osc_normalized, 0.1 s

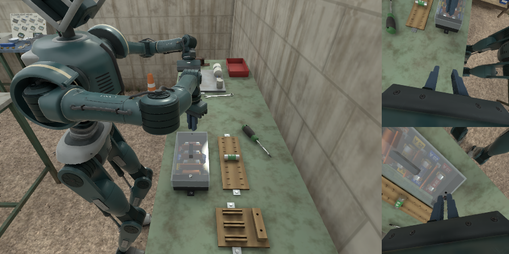R 414 -15 98, 0 0 -100, -80 60 0, 9. L 393 234 153, 0 -57 -82, -100 0 0, 30. Camera 437 -706 623, -3 80 -61, 100 3 -2

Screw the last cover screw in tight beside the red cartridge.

[-0.009, 0.004, -0.020, 0.000, 0.000, 0.000, 1.00, 0.000, 0.000, 0.000, 0.000, 0.000, 0.000, 0.45]
